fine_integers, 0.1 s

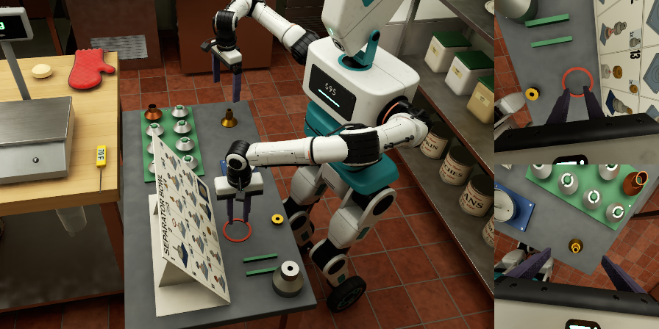R 311 -348 1041, 0 0 -100, 0 -100 0, 128. L 527 99 922, -1 0 -100, 94 -35 -1, 34. Base. Camera 967 785 1953, -40 -59 -70, -85 53 4
31133,-34751,104112,31412,33,-35,12800,52704,9889,92208,-25767,-17880,55,3411,0,0,0

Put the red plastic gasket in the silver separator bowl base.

31126,-34747,104114,31412,31,-39,12800,53455,10923,91793,-25233,-18690,11,3411,-14,0,1
